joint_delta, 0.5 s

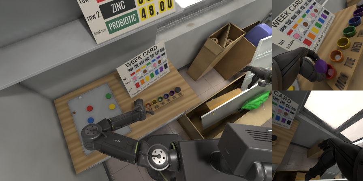R joints 158 81 -128 128 89 -81 45, 419 -314 372, 0 0 -100, 100 0 0, 81, tips 13 -10 103, 18 89 104, 3 90 105, -11 90 102, -24 88 86. L joints 84 75 -119 137 21 -60 87, 393 256 68, 0 0 -100, -100 -2 0, 40, tips 13 -12 104, 20 -65 105, 6 -65 105, -8 -36 47, -18 -35 43. Torso joints 734. Base. Camera 122 282 1009, 39 0 -92, -6 -100 -3

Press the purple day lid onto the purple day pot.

R501501501501501499500500t500500500i500500500 L495208556391571431560485t501484497i499507499m500509498r500500500l500500500 B500500500
